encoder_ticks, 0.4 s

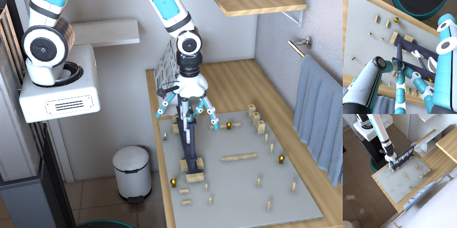R joints 11 20 133 0 27 -66, 431 -70 993, 0 0 -100, 58 82 0, 10, tips 0 -13 146, 99 -32 140, 8 9 145, -7 12 145, -90 -29 145. Torso joints 801. Camera 198 -990 1635, 15 82 -55, 97 -22 -6
2172,2274,3560,2053,2356,1297,10,0,-13,146,99,-32,140,8,9,145,-7,12,145,-90,-29,145,801

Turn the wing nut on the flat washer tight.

2171,2275,3558,2047,2358,1849,0,1,0,139,94,-30,143,2,0,139,-6,4,141,-90,-29,145,801
